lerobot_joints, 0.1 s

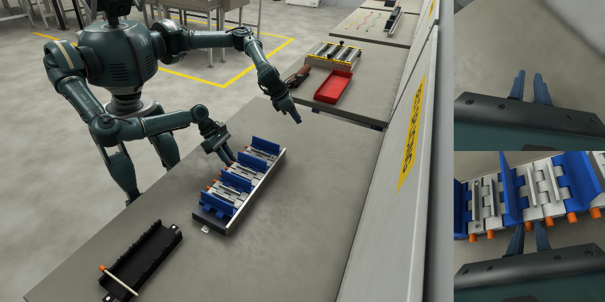R joints 69 3 -87 79 -149 70 69, 564 96 43, 64 17 -75, 26 -97 0, 20. L joints 98 43 -106 76 -120 74 85, 643 374 148, 44 43 -79, 70 -71 1, 18. Torso joints 402. Base. Camera 1109 -450 707, -56 54 -62, 69 73 1
{"right_j1.pos": 68.7, "right_j2.pos": 3.1, "right_j3.pos": -86.5, "right_j4.pos": 79.3, "right_j5.pos": -149.3, "right_j6.pos": 69.8, "right_j7.pos": 68.7, "right_grip.pos": 18, "left_j1.pos": 97.9, "left_j2.pos": 43.0, "left_j3.pos": -105.8, "left_j4.pos": 76.5, "left_j5.pos": -120.1, "left_j6.pos": 74.5, "left_j7.pos": 85.2, "left_grip.pos": 16, "t1.pos": 402.4, "forward.pos": 0.0, "left.pos": 0.0, "turn_left.pos": 0.0}

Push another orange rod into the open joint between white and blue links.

{"right_j1.pos": 70.0, "right_j2.pos": 5.7, "right_j3.pos": -85.4, "right_j4.pos": 85.4, "right_j5.pos": -148.2, "right_j6.pos": 73.5, "right_j7.pos": 69.3, "right_grip.pos": 18, "left_j1.pos": 97.9, "left_j2.pos": 43.0, "left_j3.pos": -105.8, "left_j4.pos": 76.5, "left_j5.pos": -120.1, "left_j6.pos": 74.5, "left_j7.pos": 85.2, "left_grip.pos": 16, "t1.pos": 402.5, "forward.pos": -0.2, "left.pos": -0.1, "turn_left.pos": 0.0}
